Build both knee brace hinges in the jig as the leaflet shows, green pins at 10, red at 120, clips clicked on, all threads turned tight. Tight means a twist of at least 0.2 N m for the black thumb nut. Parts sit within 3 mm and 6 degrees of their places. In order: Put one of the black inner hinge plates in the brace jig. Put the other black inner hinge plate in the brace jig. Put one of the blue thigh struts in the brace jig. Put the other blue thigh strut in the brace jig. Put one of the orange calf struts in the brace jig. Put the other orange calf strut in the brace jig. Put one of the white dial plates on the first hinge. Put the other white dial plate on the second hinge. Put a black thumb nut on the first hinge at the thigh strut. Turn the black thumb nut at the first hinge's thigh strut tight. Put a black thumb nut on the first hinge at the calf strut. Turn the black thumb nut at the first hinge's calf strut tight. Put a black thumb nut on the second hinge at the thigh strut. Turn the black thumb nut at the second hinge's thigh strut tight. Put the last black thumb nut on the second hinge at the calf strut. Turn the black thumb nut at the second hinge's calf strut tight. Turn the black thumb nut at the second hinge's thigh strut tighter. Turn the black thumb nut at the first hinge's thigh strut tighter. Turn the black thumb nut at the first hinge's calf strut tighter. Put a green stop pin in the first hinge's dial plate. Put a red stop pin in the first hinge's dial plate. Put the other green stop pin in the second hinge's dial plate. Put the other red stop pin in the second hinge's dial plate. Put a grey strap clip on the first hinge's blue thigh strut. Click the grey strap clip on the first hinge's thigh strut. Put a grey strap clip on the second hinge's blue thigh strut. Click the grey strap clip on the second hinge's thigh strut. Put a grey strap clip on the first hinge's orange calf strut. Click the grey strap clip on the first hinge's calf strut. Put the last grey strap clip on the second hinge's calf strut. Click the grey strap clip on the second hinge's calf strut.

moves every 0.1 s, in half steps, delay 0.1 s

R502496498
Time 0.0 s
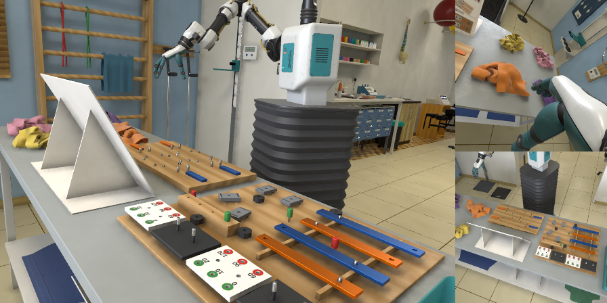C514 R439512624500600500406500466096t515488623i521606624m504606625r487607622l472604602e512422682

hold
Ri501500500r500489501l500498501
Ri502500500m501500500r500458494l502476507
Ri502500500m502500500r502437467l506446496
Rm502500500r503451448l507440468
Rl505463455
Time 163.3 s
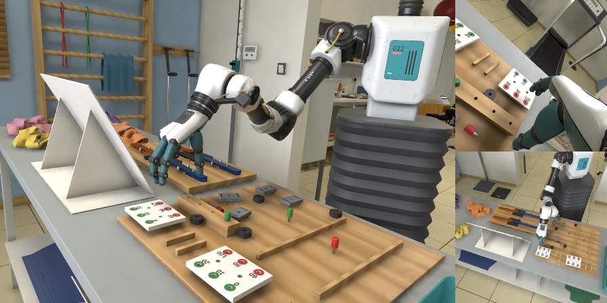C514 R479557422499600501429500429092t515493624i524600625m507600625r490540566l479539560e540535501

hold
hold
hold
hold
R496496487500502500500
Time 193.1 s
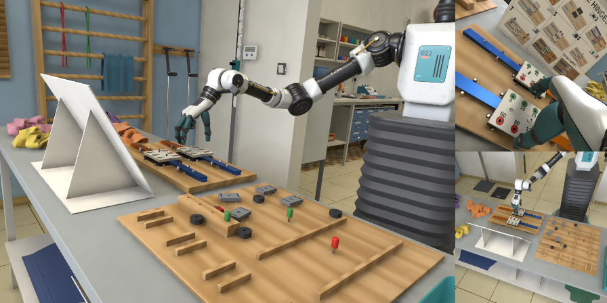C514 R477559522500600501422501437089t515495624i524599626m506599625r490540566l479539559e569523568

Rt500499500i499502500m500494499
Rt500497499i496504499m499472493
Rt500495499i493505499m499451472
Rt500494499i493505499m500456456
Rm501476461
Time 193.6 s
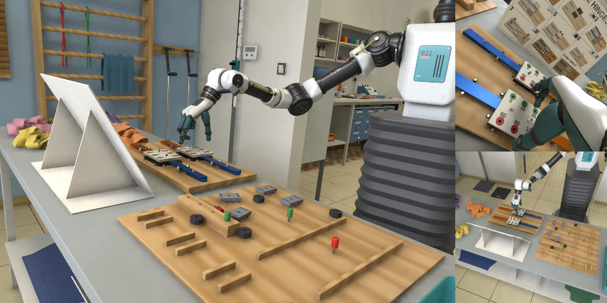C514 R477559522500600501422500437075t515491624i519604624m505557607r490540566l479539559e569523568

Rm500494482
Rm501498493
Rm500500496
hold
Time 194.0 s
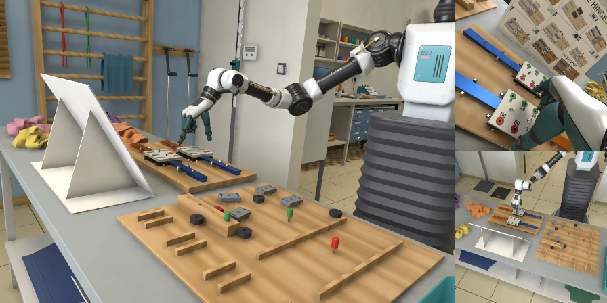C514 R477559522500600501422501437071t515488623i516604624m506543576r490540566l479539559e569523568

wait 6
R506494497t500502501i499499501
R517494483500502500500t500516501i499488501
R530494464t500513501
R550494440500504500500t500512500i500487500
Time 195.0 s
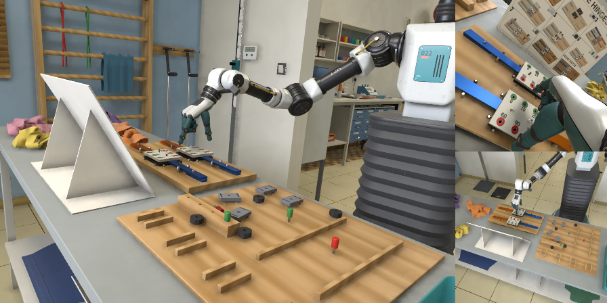C514 R478558521500600501422500437065t515491624i515599625m506544575r490540566l479539559e569524568

R565492421500506500500i500489500
R573492409500508500500t500504499i500488500
R573492407500508500500t500511500i500488500
R571492410500508500500t500512500i500495500
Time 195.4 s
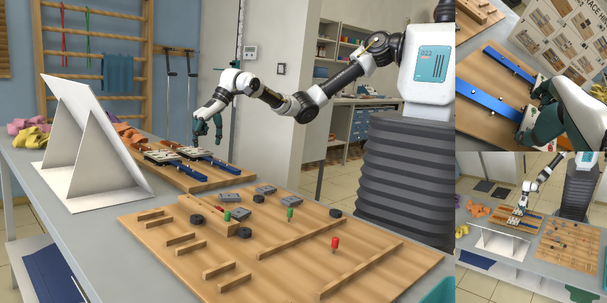C514 R489558507500600500420500440044t515504624i515583625m506544575r490540566l479539559e575531561

R570492414498508500500t500510500i500495500
R556492429498506500500t500499500
R542494450500504500500t501503500i501491499m500500498r500500499l500500499
R522494474t500503500i500499500m501500500r499500500l501500500
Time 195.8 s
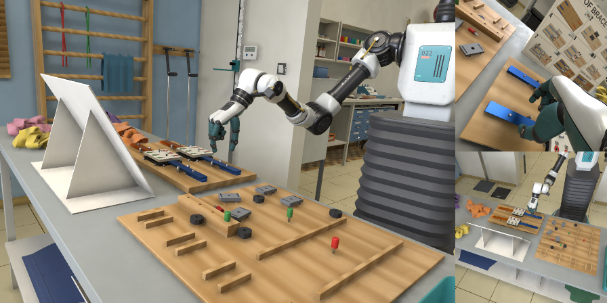C514 R502557490500600499417500445029t515515625i515575625m506544574r490540566l479539559e583538547

Rt500505500
Rt500504500i500498500m500500501
Rt500502500i500501500
Rr501500500
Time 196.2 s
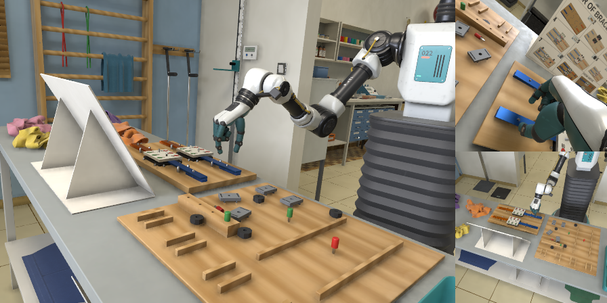C514 R504557486500600500416500445024t515519625i515573625m507543574r490540566l479539559e585539543

R504496499 B500499504
B499496516
B497492533
B496488549
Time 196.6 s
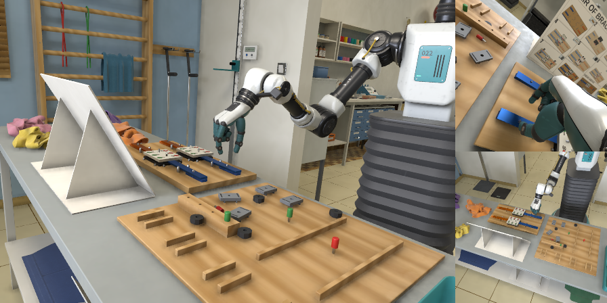C514 R505557484500600500417500444024t515520625i515574625m506543574r490540566l479539559e584539542

B495485561
B495483568
B494483569
B495484566
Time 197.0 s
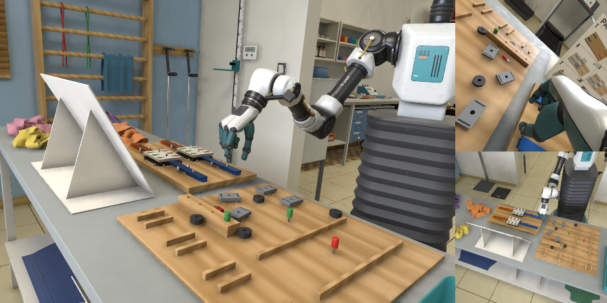C514 R512557463500600500427500431024t515520625i515574625m506543574r491540566l479539559e580539533

B496486556
B497489543
B498494526
hold
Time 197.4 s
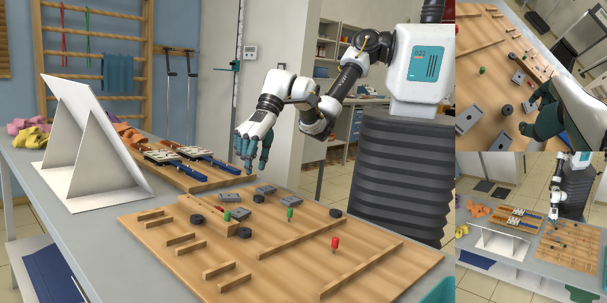C514 R522557442500600500440500420024t515520625i515574625m506543574r491540566l479539559e578539523

hold
hold
hold
hold
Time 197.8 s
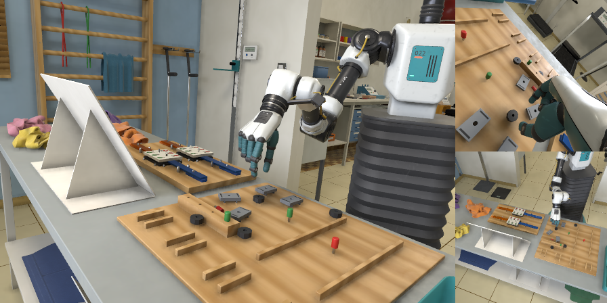C514 R524557440500600500441500419024t515520625i515574625m506543574r491540566l479539559e578539521

R504518499
R505540495
R507554495
R504552497
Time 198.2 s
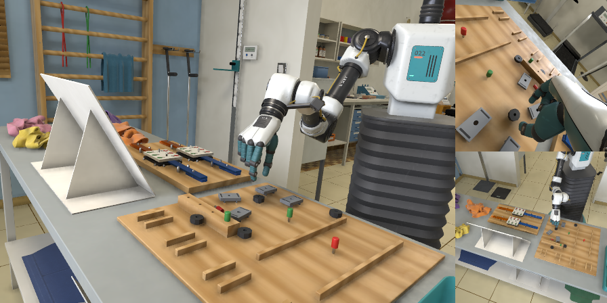C514 R524561440500600500441500419024t515520625i515574625m506543574r491540566l479539559e579540522

R504544499
R504536501
R502526502
R502518502
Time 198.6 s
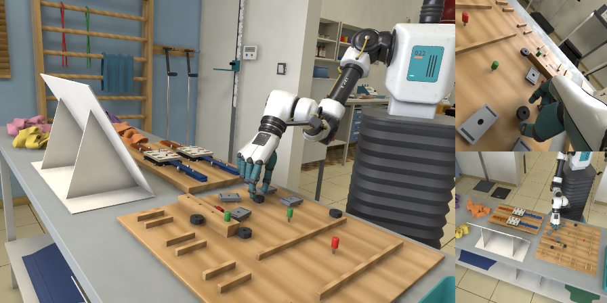C514 R524570439500600500441500419024t515520625i515574625m506543574r491540566l479539559e582542523

R502506500
hold
hold
R502496502t500506500i500495500
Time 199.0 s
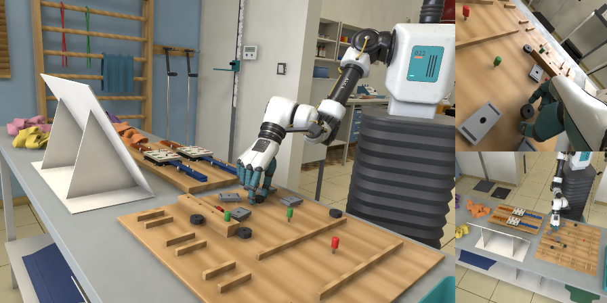C514 R524573439500600500441500419024t515520625i515574625m506543574r491540566l479539559e582542523

hold
Rt500506500i500495500
Rt500505500i500495500
Rt500505500i500495500
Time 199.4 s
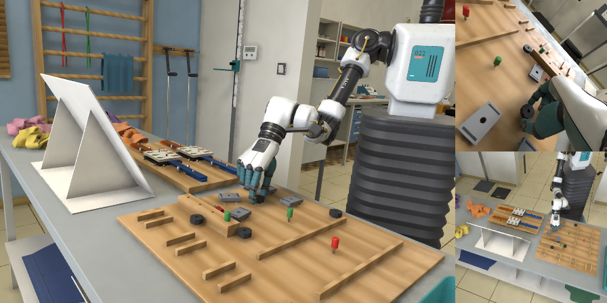C514 R524573439500600500441500419015t515526625i515569625m506543574r491540566l479539559e582542523

Rt500505500i500495500
Rt499500500i500497500
Rt500504499i500495499
Rt501509497i501491497m500500497r500500497l500500498
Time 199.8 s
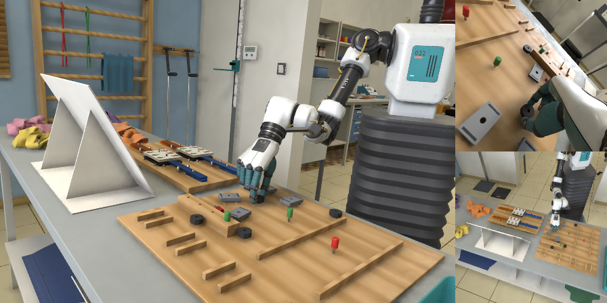C514 R524573439500600500441500419012t515528625i515566626m506543574r491540566l479539559e582542523

Rt501513496i501489496
Rm500500497r500500497l500500497
Ri502489497m500500497r500500497
Rm500500497l501500498
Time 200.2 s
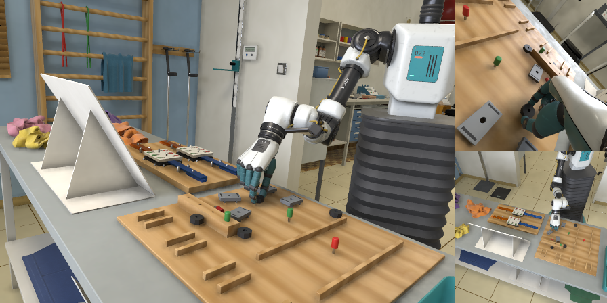C514 R524573439500600500441500419009t516530624i515565625m506544571r491540563l479539557e582542523

R502490500i502488497m500500497r499500497l501501498
R502482500
R502462502m500500497r500500497l500500498
R502446502m500500497r500501497l500500498
